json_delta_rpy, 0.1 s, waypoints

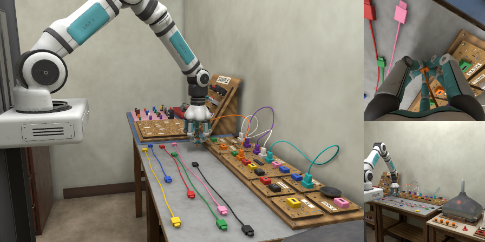R 574 199 37, -1 0 -100, 85 -52 -1, 8, tips 0 -8 143, 15 0 141, 6 12 141, -6 13 141, -14 -1 140. Base. Camera 237 -888 373, 24 95 -22, 97 -24 0

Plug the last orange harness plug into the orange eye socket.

{"arm": {"position": {"x": -0.7, "y": 0.4, "z": 0.9}, "grip": 0.04, "thumb": {"thumb_x": 0.0, "thumb_y": 30.3, "thumb_z": -29.8}, "index": {"index_x": -17.4, "index_y": -1.6, "index_z": -10.3}, "middle": {"middle_x": -8.5, "middle_y": -17.8, "middle_z": -14.5}, "ring": {"ring_x": 9.1, "ring_y": -17.4, "ring_z": -14.5}, "little": {"little_x": 16.8, "little_y": -1.8, "little_z": -9.9}}, "base": {"forward": -0.2, "left": -0.1, "turn_left": 0.0}}
